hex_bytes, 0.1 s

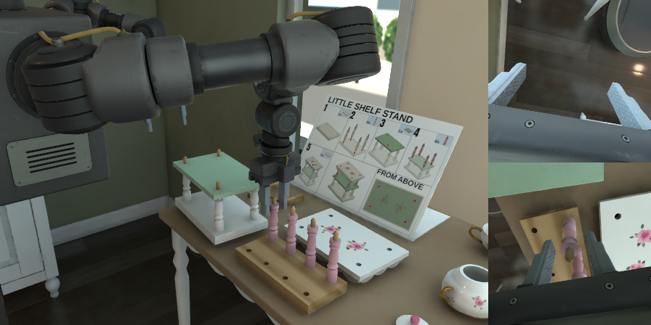R 71 454 839, 0 100 0, 80 0 61, 41. L -243 405 1290, 12 98 -16, -80 0 -61, 110. Base. Camera 567, 0 38 92, 100 -1 0

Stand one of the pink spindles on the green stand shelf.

7FB7FC8768008008009FB800800800800800800000800800800
